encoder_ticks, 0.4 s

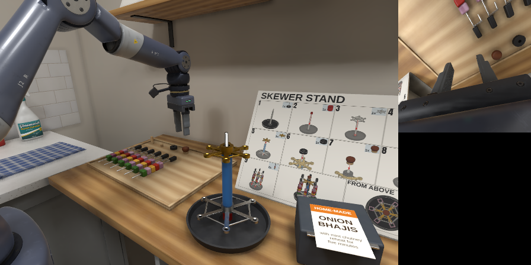R joints -3 49 57 0 74 20, 629 28 1051, 0 -1 -100, 30 96 -1, 46. Torso joints 579. Base. Camera 103 -505 1272, 72 63 -30, 64 -76 -5
2014,2603,2699,2042,2890,2280,46,579,0,0,2048

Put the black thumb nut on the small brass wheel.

1932,2745,2532,2047,2913,2128,46,579,0,0,2048
